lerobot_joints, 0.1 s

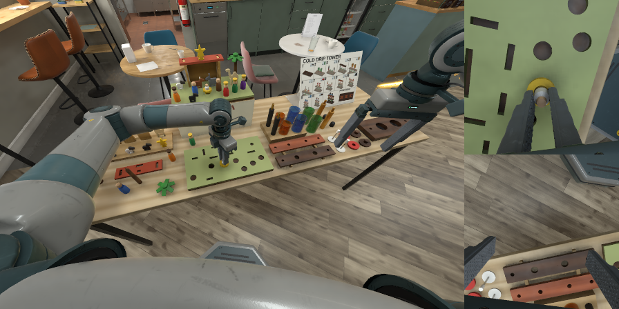R joints 91 65 -74 122 100 -104 59, 479 -353 280, 0 0 -100, 0 100 0, 128. L joints 72 29 -84 112 -106 93 34, 525 88 68, 0 0 -100, -75 -66 0, 20. Torso joints 662. Base. Camera 129 7 639, 60 7 -80, 11 -99 0
{"right_j1.pos": 91.4, "right_j2.pos": 64.8, "right_j3.pos": -73.7, "right_j4.pos": 122.5, "right_j5.pos": 100.1, "right_j6.pos": -104.4, "right_j7.pos": 59.0, "right_grip.pos": 100, "left_j1.pos": 71.6, "left_j2.pos": 28.8, "left_j3.pos": -83.7, "left_j4.pos": 112.2, "left_j5.pos": -106.2, "left_j6.pos": 93.4, "left_j7.pos": 33.5, "left_grip.pos": 16, "t1.pos": 661.8, "forward.pos": 0.0, "left.pos": 0.0, "turn_left.pos": 0.0}

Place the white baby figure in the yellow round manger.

{"right_j1.pos": 91.4, "right_j2.pos": 64.8, "right_j3.pos": -73.7, "right_j4.pos": 122.5, "right_j5.pos": 100.1, "right_j6.pos": -104.4, "right_j7.pos": 59.0, "right_grip.pos": 100, "left_j1.pos": 71.1, "left_j2.pos": 28.8, "left_j3.pos": -84.1, "left_j4.pos": 111.9, "left_j5.pos": -107.0, "left_j6.pos": 92.9, "left_j7.pos": 33.4, "left_grip.pos": 0, "t1.pos": 661.8, "forward.pos": 0.0, "left.pos": 0.0, "turn_left.pos": 0.0}
